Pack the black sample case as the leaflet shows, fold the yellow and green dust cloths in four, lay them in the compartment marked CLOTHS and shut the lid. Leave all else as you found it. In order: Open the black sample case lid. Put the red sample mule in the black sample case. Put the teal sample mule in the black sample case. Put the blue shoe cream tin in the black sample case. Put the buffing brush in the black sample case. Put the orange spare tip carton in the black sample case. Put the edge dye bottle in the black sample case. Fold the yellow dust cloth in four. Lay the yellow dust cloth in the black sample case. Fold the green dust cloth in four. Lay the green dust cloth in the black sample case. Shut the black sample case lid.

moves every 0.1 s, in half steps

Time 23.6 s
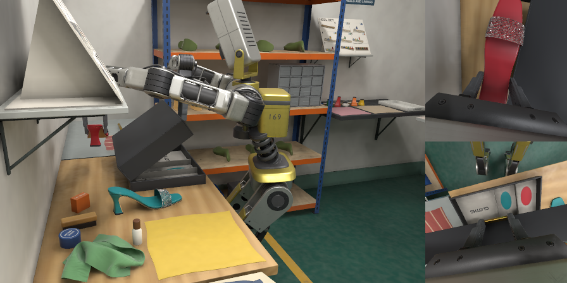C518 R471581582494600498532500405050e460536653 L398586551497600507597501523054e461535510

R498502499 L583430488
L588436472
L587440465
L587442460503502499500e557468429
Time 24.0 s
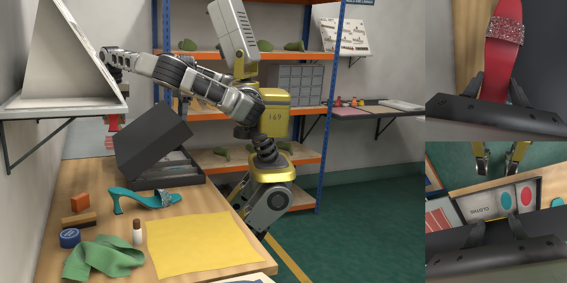C518 R471582582494600498532500405050e460536654 L416573547497600507597501523054e471526495

L588444456503506499500e560474433
L586448448501514498500e561486434
L582454439501524498500e561498434
L576462428504534498500
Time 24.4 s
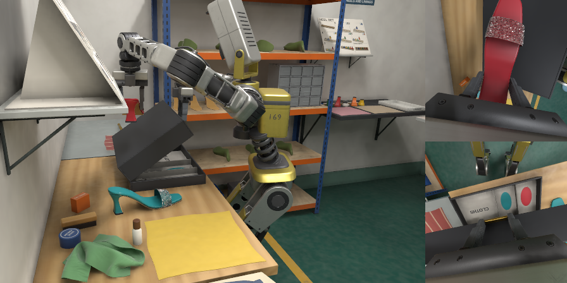C518 R471582582495600498532500405050e460536654 L435561536498600508599501513054e484522480

L571468421504542498500
L568476414503550499500
L564480410503556499500
L560486408502558497500
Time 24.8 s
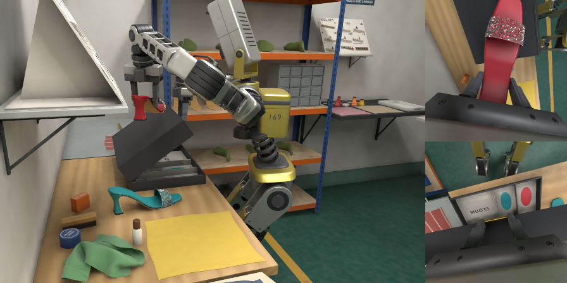C518 R471582582495600498532500405050e460536654 L449556519501599511598501478054e497529467

R495496497 L556494410502560497500e555540456
R477476491499500502500 L552512422501560498500e554538462
R456452484499500506500 L544532435501558498500e553536468
R436436479496500511500 L530556455501552498500e542536476
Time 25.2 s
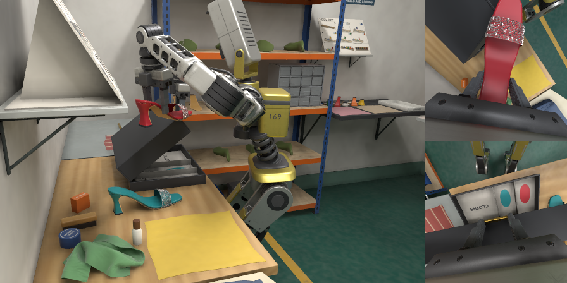C518 R467576581494600498532500405050e461534653 L461558502507599509580500439054e508537459

R423430474494500518500 L519570474501546498500
R411432470491500523500 L511576488500540500500
R405440468490500525500 L506574497500534500500
R402450466491500523500 L502570504500528500500
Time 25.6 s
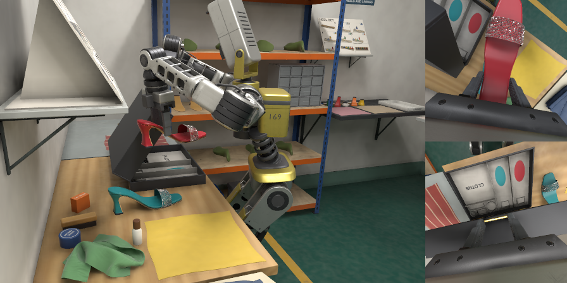C518 R451562575481598493532500405050e462528648 L464574499509599507557500418054e513545455

R397458466494500522500e505480471 L500568507500524500500
R395468465493500519500 L497566512500522500500
R394476464493500517500 L494564518500520500500
R392486463495500516500 L492562526500518500500
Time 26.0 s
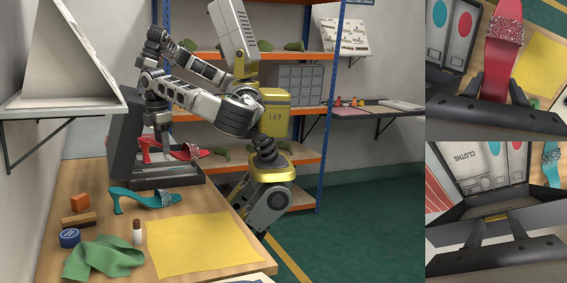C518 R430553568468594489532500405050e463525641 L464588501510599505543500410054e513548455

R394494464495500516500 L489560535500518500500
R409502470495500513500 L483554550500514500500e457486514
R430506478497500510500 L477550563500510500500e444478521
R461506487497500505500 L472540576e428472532
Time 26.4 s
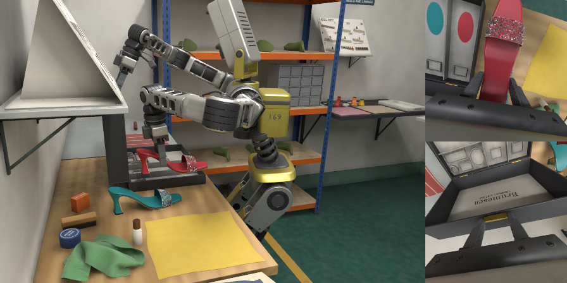C518 R411552562460591487532500405050e462527631 L460601512510599503533500406054e505546458

R484506495498500503520 L470534589
L466532596
R502500501500500500500 L467532594
R512474507 L470526580502500501500
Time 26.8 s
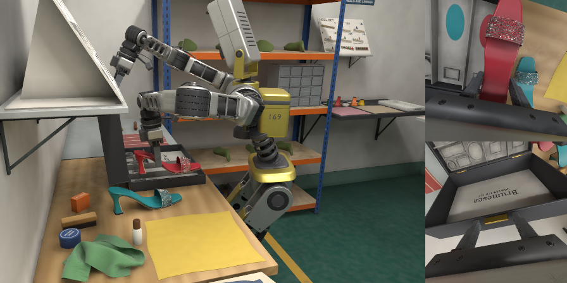C518 R409553562459590486532500405070e462527630 L455608529511599503532499405054e486542469

R527458520 L478518561
R541480556500500496500 L490508533
R548518592503500490500
R549542611504500489500 L497498501
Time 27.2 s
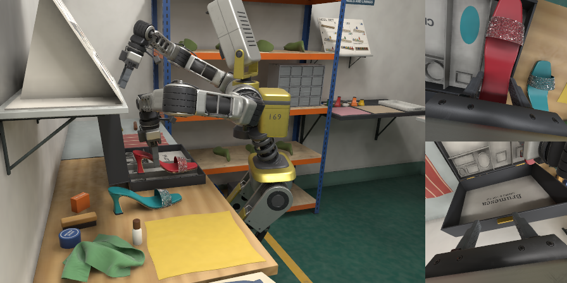C518 R417549573461591487532500405070e463526643 L451611539510599503532500405054e479542475

R550548614504500489500
R550550614504502489500
R551552615504502489500
R551552615505500487500
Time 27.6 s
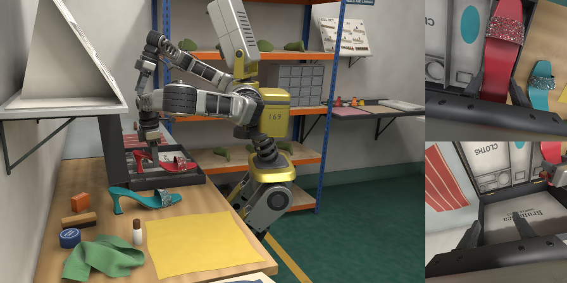C518 R428560597468594489531500405070e466533667 L451611539510599504532500405054e479542475

R551552615504500486500
R550552614503500488500
R550552614504500489500e566538594
R551552615505500487500e576536588 Le501492503
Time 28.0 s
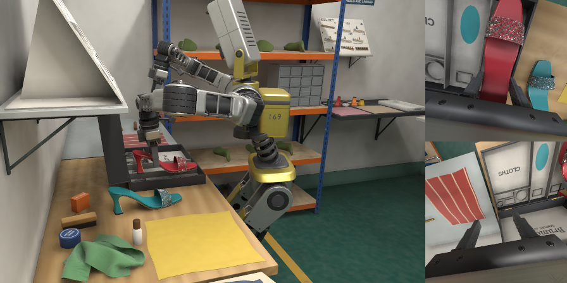C518 R438570621476597491531499405070e478542689 L451611539510599504532500405054e479542475

R551550615505502487500e585538581
R550550614504502489500e593540574
R549550611504500489500
R547550610504500489500
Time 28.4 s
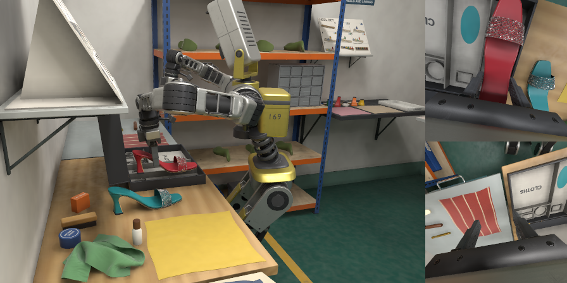C518 R449581646484598494530499405070e497550705 L451611539510599504532500405054e479541475

R546546605504500489500
R537536584503500490500
R527524557
R514512529502500497500
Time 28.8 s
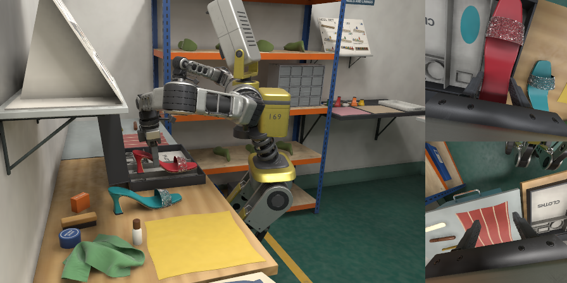C518 R457589662490599496530499405070e515555711 L451611539510599503532500405054e479541475

R504504509
R499500502
hold
L502502501
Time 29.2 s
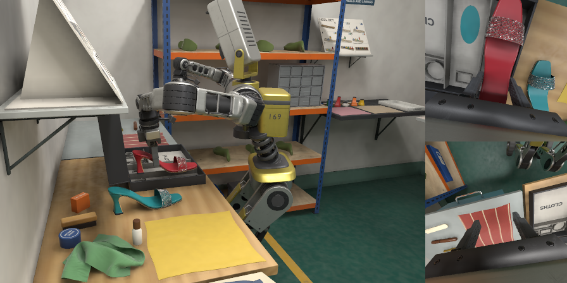C518 R458590665491600496530499405070e516555711 L451611539510599503532500405054e479541475

L502520501
L504540500
L504542500
L503532499
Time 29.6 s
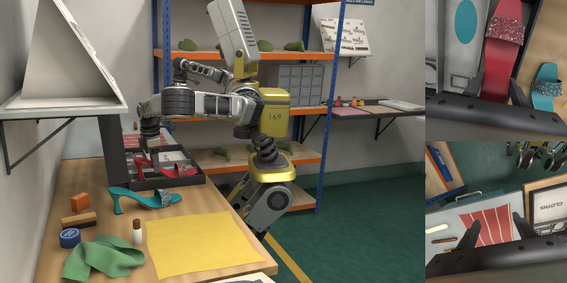C518 R458590665491600497530500405070e516555711 L451619539510599503532500405054e478544475

L500524500
L500520500
L500510500
L500502500
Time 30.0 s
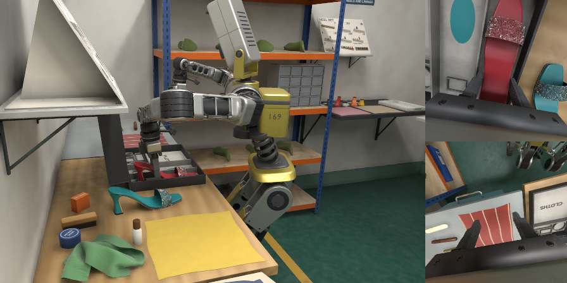C518 R458590665491600497530500405070e516555711 L451622539510599503532500405054e477546476

hold
hold
L500500500500500500512
hold
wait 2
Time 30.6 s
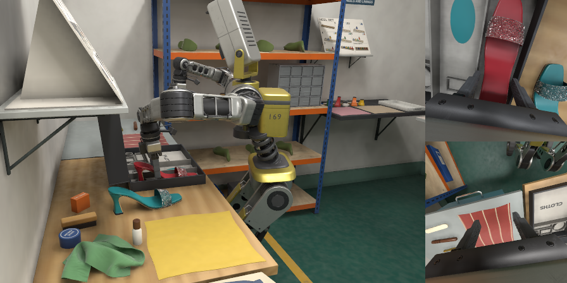C518 R458590665491600497530499405070e516555711 L451622539510599504532500405066e477546476

L500486500
L500460500
L500436496
L499420486499498502500
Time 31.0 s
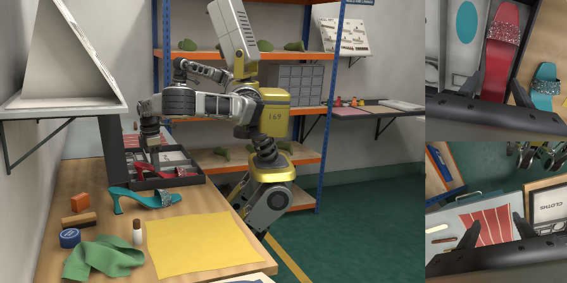C518 R458590665491600496530499405070e516555711 L451615539510599503532500405066e479543475

L499422462498496503504e541468473
L499434433498492508500
L496452410496488511505
L492468401494488510500
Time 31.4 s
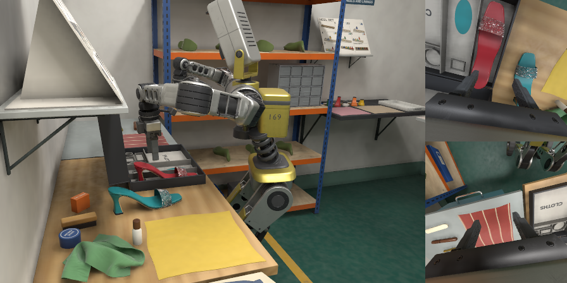C518 R458590665491600496530499405070e516556711 L451600526504600502538501407074e491540466

L486488400496490507500
L478510402497490505500
L472530405497492501504e539524476
L469542410498494499500e528522484
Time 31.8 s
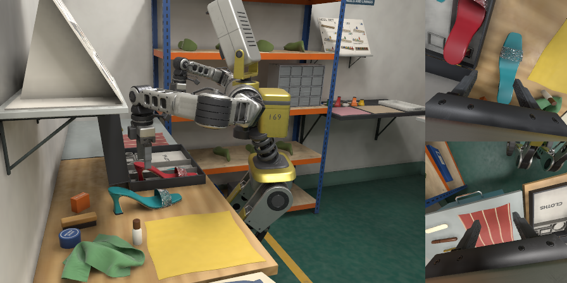C518 R458589665491599496530499405070e516556711 L447601505500600501544500410078e502546459

L472542424500494500500e517518491
L479536440
R500500500 L485522461497498501500
L493510484
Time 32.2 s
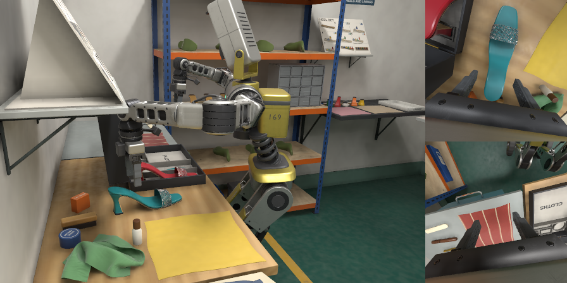C518 R458590665491600497530499405070e516556711 L442608492500600501546500411078e505549457

hold
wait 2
L500500500
hold
hold
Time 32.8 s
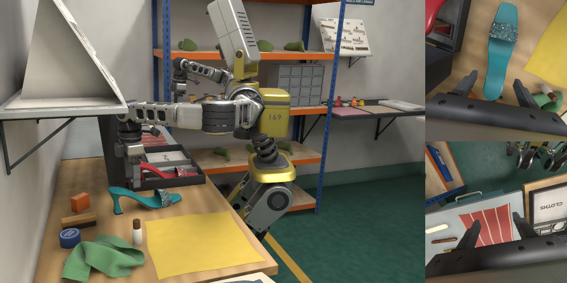C518 R458590665491600497530499405070e516556711 L442609491500600500547500412078e505549457

L503522499502498501496
L503544499502498501489
L503556499
L500554500
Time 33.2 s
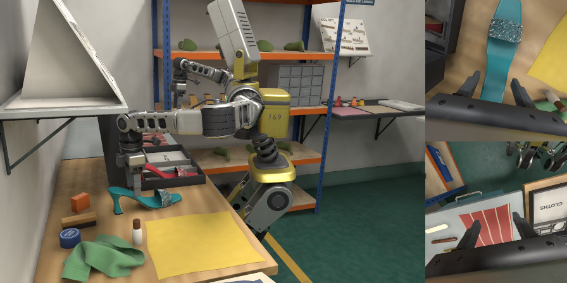C518 R458590665491600497530499405070e516556711 L442618491500600500547500412067e505551457

L500546500
L500532500
L500516500
hold
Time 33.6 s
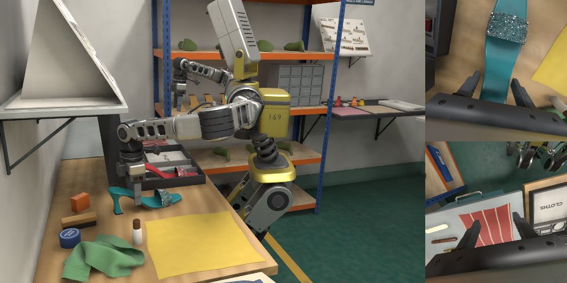C518 R458590665491600497530499405070e516556711 L442624491500600500547500412067e504553457

hold
L500500500500500500460
L500500500500500500460
L500500500500500500460
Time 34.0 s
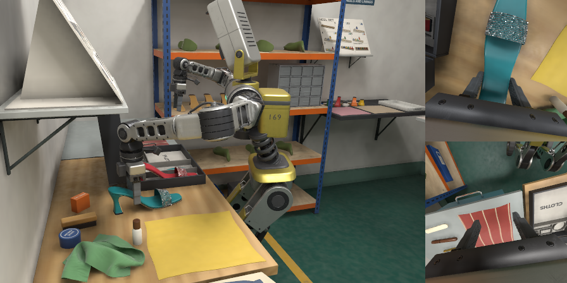C518 R458590665491600497530499405070e516556711 L442624491500600500548500412054e504553457

L500500500500500500490
L500500500500500500490
L500500500502500501490
hold
L500500500500500500500
hold
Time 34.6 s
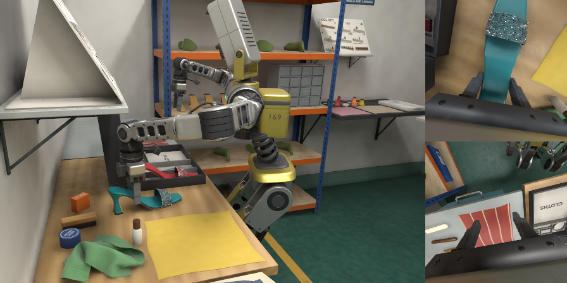C518 R458590665491600497530499405070e516556711 L442624491500600500548500412054e504553457

hold
hold
L501472503
L507442508
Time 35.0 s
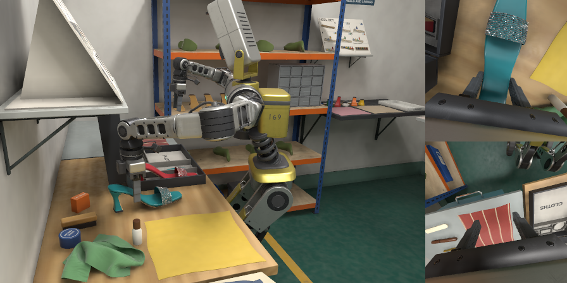C518 R458590665491600497530500405070e516556711 L442620492500600500547501412054e504552457

L524428530500502500500
L542430552e516480496
L553434565500502500500
L552438569
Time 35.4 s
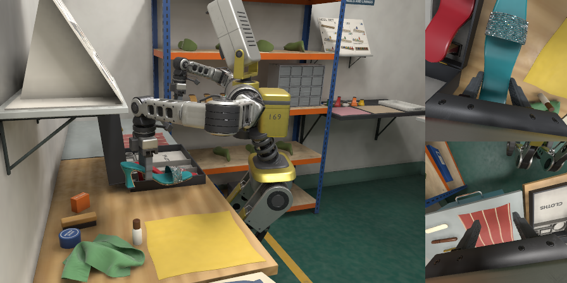C518 R458590665491600497530499405070e516556711 L451606503499600500546501411054e507549456

L546444577501504498500
L534448584501506498500
L520456594501506498500e446450534
L505464600500506500500
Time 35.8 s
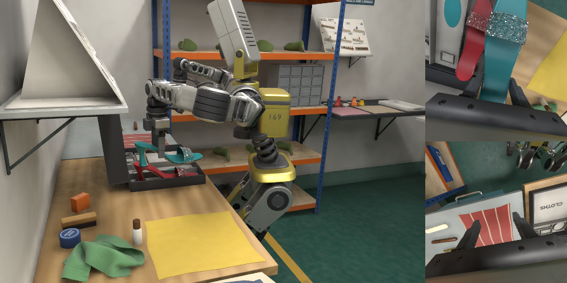C518 R458590665491600497530500405070e516556711 L457595521500600500543500410054e500542460

L489474602500506500500
L480482604501506498500
L474488605501506498500
L472492604502506501500e429466584
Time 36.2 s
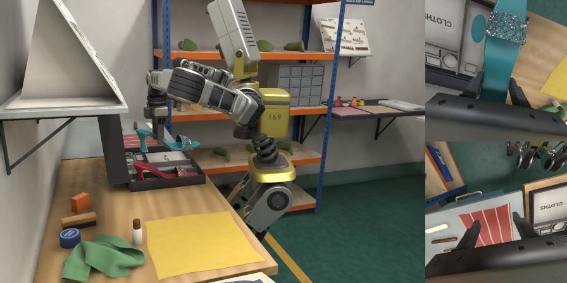C518 R458590665491600497530500405070e516556711 L453592543500600500539500408054e483532475

L470506600502506501500
L467526589502508501500
L467560562502508501500
L468582535502506501500
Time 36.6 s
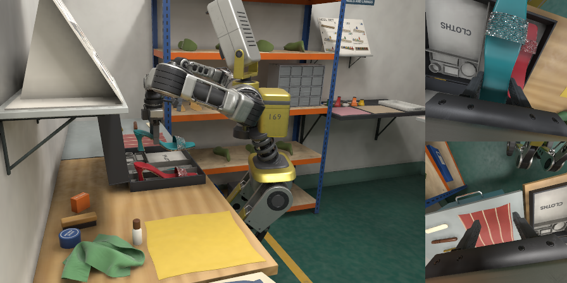C518 R458590665491600497530500405070e516556711 L447601560500600500534500406054e470532491

L475580516500506500500
L482560508e482526515
L490532501500502500500e493510508
hold
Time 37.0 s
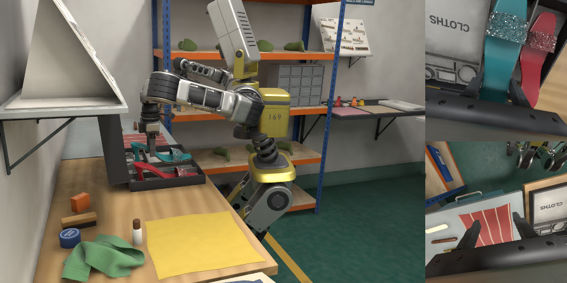C518 R458590665491600497530499405070e516556711 L444611561500600500532500405054e466538495

L498500499
hold
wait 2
L501520498
L501540498
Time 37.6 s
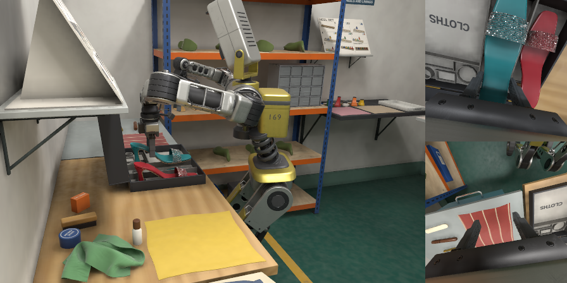C518 R458590665491600496530499405070e516556711 L443613561500600500532500405054e466538495

L501544498
L500534500
L500526500
L502520501
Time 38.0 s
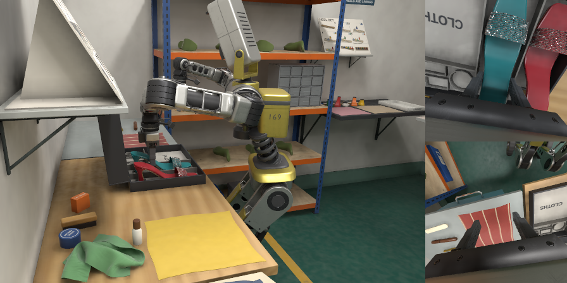C518 R458590665491600497530500405070e516556711 L443620561500600500532500405054e464543496

L500510500
hold
L500500500
hold
L502500501500500500512
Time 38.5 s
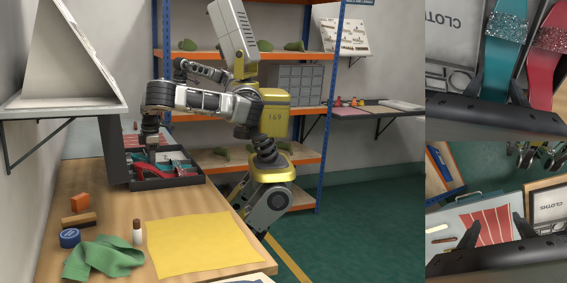C518 R458590665491600497530500405070e516556711 L443623561500600500532500405054e464543496

hold
hold
hold
L500496500
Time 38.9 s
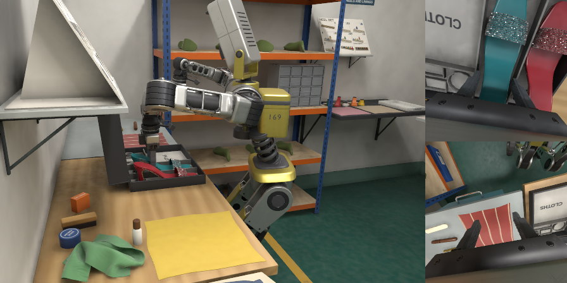C518 R458590665491600497530499405070e516556711 L444622561500600500532500405066e464543496

L500470500
L500442496
L500426477499496506500
L499426453496490511503e537454459
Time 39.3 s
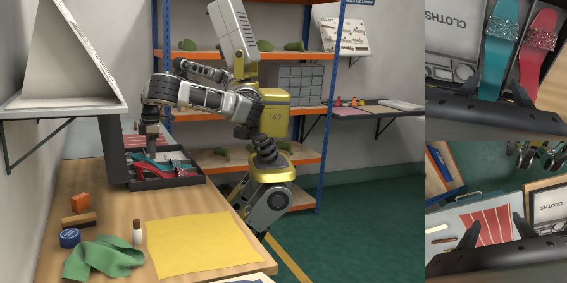C518 R458590665491600496530499405070e516556711 L444612559498600500533500405066e467538493

L501444422493486519500e552462438
L501466394489482526500e565476424
L502478381486480529500e571488421
L502478381484480528500e573496429
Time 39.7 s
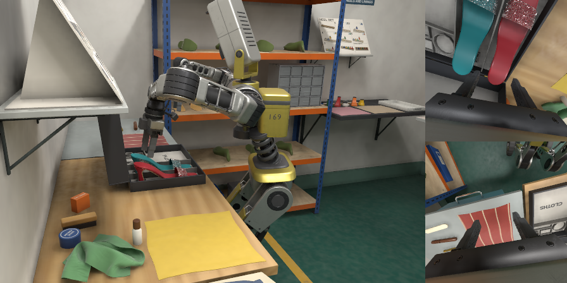C518 R458590665491600496530499405070e516556711 L444603539481598491544501410069e480533478

L503478382484480528500
L502478381482480527504
L497478381483480525500
L490482381484480521504
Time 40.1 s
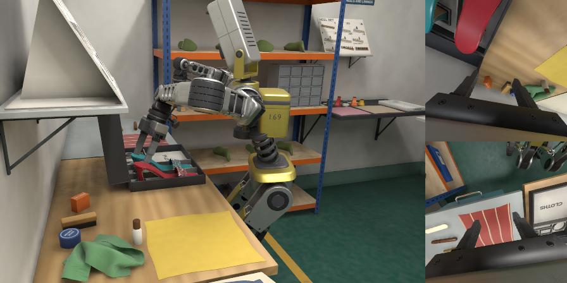C518 R458590665491600496530499405070e516556711 L444598510463590475558501419075e497537464

L478490381488482514500
L466496386493484508500
L452506394497486501500
L441512402502488497500
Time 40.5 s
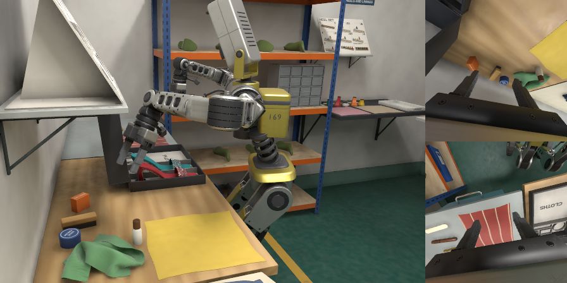C518 R458590665491599496530499405070e516556711 L436598487463587468567500426074e509546456

L433518408507492492500
L428520412508494491500
L425522418509494489500
L425522418510492490503
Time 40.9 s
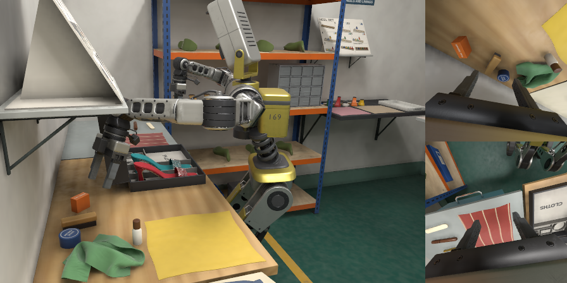C518 R458590665491599496530500405070e516556711 L421602468472592472571500430075e505546458

L425520418510492490500
L430524418512494491500
L449540420513496489500
L475556423513496489500
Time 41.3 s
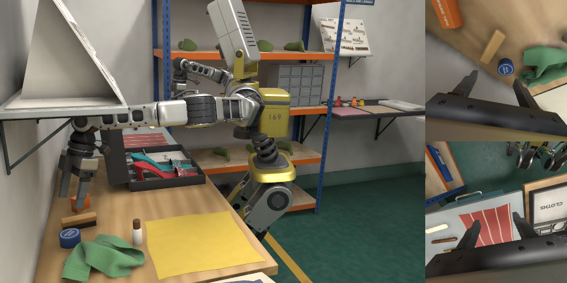C518 R458590665491599497530500405070e516556711 L409609450481596479574500433077e492547464

L499560442510498490500
L511552460508500493500
L509530480
hold
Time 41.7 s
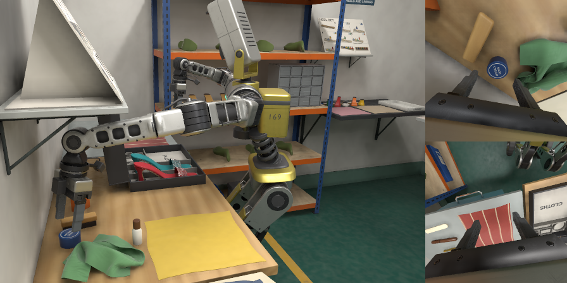C518 R458590665491600497530500405070e516556711 L411618443485598484575500433077e488552465

L499500502500500500500
hold
hold
L502524501500500500491
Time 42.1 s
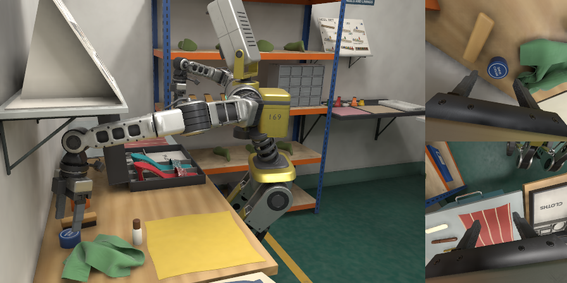C518 R458590665491600496530499405070e516556711 L411618443485598484575500434077e488552465

L503546499500500500490
L503548499
L500534500
L500518500
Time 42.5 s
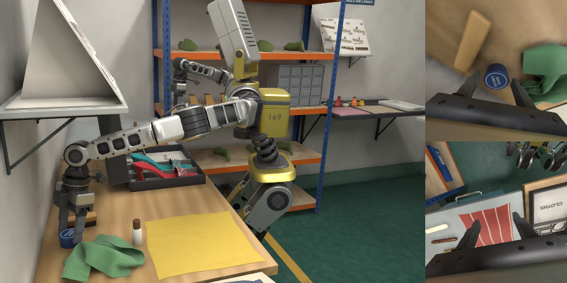C518 R458590665491600497530499405070e516556711 L411627443486598484575500434067e487555466

hold
L500500500
L500500500500500500460
L500500500500500500460
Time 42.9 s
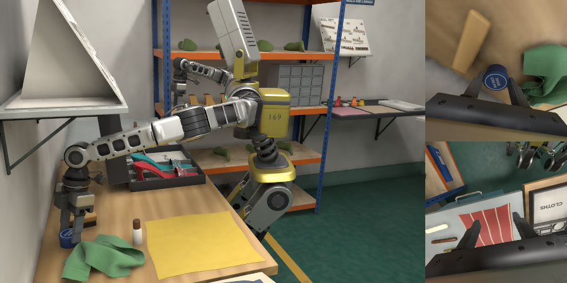C518 R458590665491600496530499405070e516556711 L411628443485598484575500434051e487556466

L500500500500500500460
L500500500500500500490
L500500500500500500490
L500500500500500500490
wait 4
L499468502e503482499
L497436510500496500500e505468499
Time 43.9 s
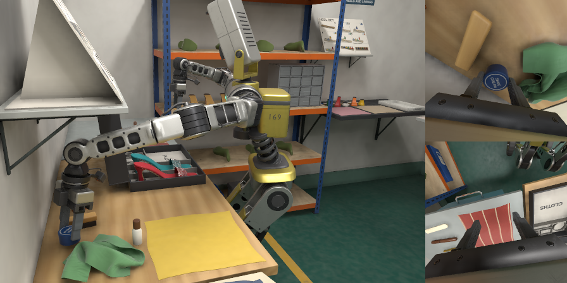C518 R458590665491600497530500405070e516556711 L411623443485598484575500434051e488554466

L492416534500486500500e501462503
L492420558500476500500e496460507
L517440574500476500500
L552466583498482499500
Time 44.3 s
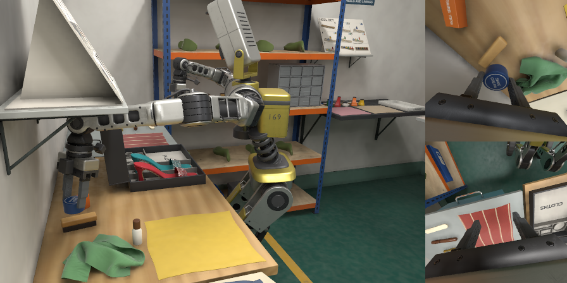C518 R458590665491600496530499405070e516556711 L413609456488597481584500446051e490546465

L575488582500486500500
L581498579501488498500
L584500578503490499500
L585500581503492499500
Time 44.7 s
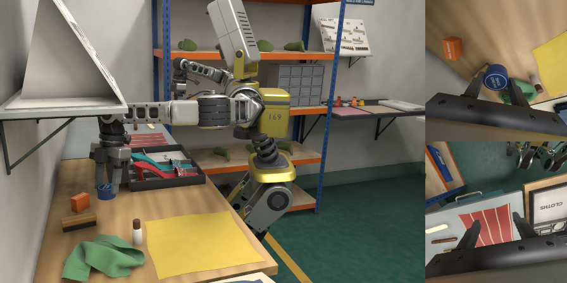C518 R458590665491600496530499405070e516556711 L430608473489597480588500453051e502546459

L582500582501492498500
L578500584501492498500
L570496591501492498500e504490500
L556492599501494498500
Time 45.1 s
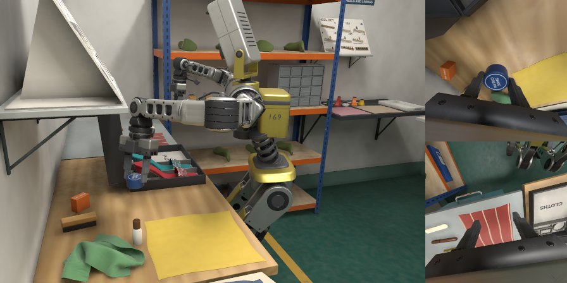C518 R458590665491600497530500405070e516556711 L446607492490597480591500458051e507547457

L536486606
L517482611
L498478612
L485476614501502498500e415450567
